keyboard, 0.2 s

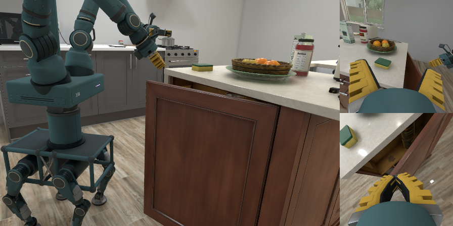R -33 120 1009, 61 75 24, 14 20 -97, 0. L -34 -1 1363, 74 7 -67, -67 1 -74, 87. Camera 1086, 2 31 95, 100 -5 0

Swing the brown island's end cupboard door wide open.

R> d9 f7 w46 k4 q2 j6
